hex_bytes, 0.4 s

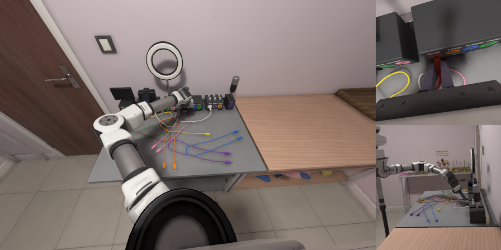R -26 562 655, -3 85 52, 100 0 7, 12. Base. Camera 1412, 0 74 67, 100 0 0

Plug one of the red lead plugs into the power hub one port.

8807FB86181681380EFFF7F8801800
